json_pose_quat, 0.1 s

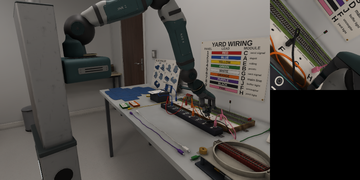R 579 -244 79, -4 -13 -99, 96 -27 0, 0, tips 15 40 124, 16 53 126, 6 44 74. Base. Camera -174 -684 417, 56 79 -24, 81 -59 -4
{"arm": {"position": [0.579, -0.244, 0.079], "rotation": [0.041, 0.795, 0.602, -0.054], "gripper": 0.000, "thumb": [0.015, 0.040, 0.124], "index": [0.016, 0.053, 0.126], "middle": [0.006, 0.044, 0.074]}, "base": [0.000, 0.000, 0.000]}

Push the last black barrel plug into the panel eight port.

{"arm": {"position": [0.579, -0.256, 0.094], "rotation": [0.057, 0.780, 0.619, -0.071], "gripper": 0.004, "thumb": [0.015, 0.032, 0.124], "index": [0.016, 0.061, 0.126]}}
